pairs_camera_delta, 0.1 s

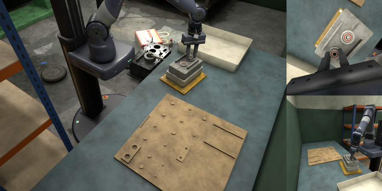R 256 -212 1115, 2 78 62, -99 12 -12, 26. Base. Camera 811, 0 -68 -73

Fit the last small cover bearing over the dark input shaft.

position x=+0 y=+4 z=+3 rotation rx=+0.1 ry=+0.1 rz=+0.0 grip=-26 | base forward=+0 left=+0 turn_left=+0.0
